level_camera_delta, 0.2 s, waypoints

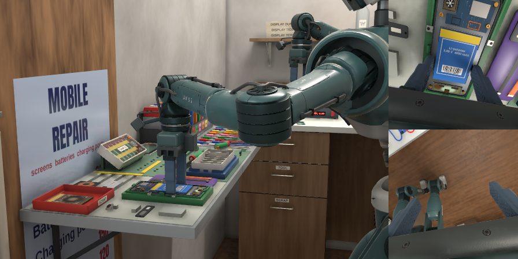R 361 129 1635, -1 100 0, 52 0 86, 110. L -42 297 1020, 0 100 0, 28 0 96, 60. Base. Camera 1230, 0 17 99, 100 1 0

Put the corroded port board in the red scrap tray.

R500500500500500499500 L504490498500499500460 B501500500
